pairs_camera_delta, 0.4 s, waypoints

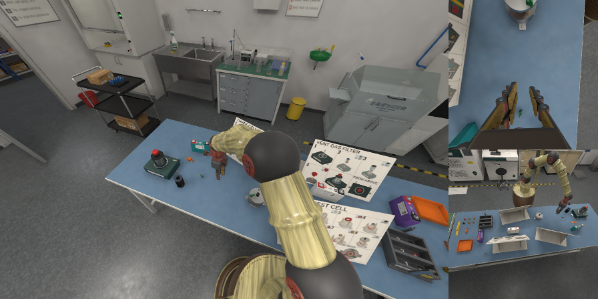R -27 153 904, 1 66 75, -39 69 -61, 28. Base. Camera 921, 0 -66 -75

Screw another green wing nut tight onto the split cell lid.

position x=-125 y=-7 z=+100 rotation rx=+0.4 ry=+10.9 rz=+12.8 | base forward=+0 left=+0 turn_left=+0.0
